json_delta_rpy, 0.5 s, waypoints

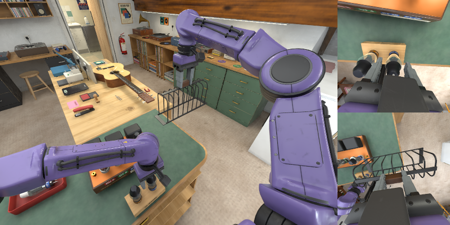R 586 -334 372, 0 0 -100, 17 -99 0, 44. L 385 -84 97, 0 1 -100, 11 -99 -1, 62. Base. Camera 128 -38 648, 70 -34 -63, -43 -90 0

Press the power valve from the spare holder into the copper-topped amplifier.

{"right": {"position": {"x": -0.8, "y": 0.3, "z": 1.2}, "grip": 0.36}, "left": {"position": {"x": -0.1, "y": -0.3, "z": -8.9}, "rotation": {"roll": -0.1, "pitch": -0.2, "yaw": 0.0}, "grip": 0.25}, "base": {"forward": 0.1, "left": 0.0, "turn_left": 0.0}}
